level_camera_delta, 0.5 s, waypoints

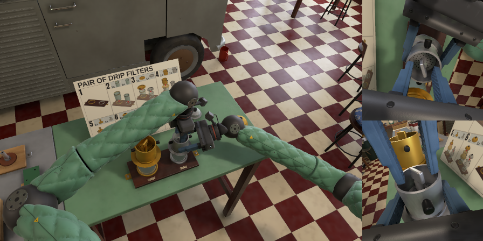R 39 824 559, -95 26 -20, -21 0 98, 60. L 38 777 560, 0 100 0, 36 0 -93, 33. Base. Camera 945, 4 78 63, 100 -5 0

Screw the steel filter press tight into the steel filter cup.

R500500500500500501486 L500500501500373500500 B500500500
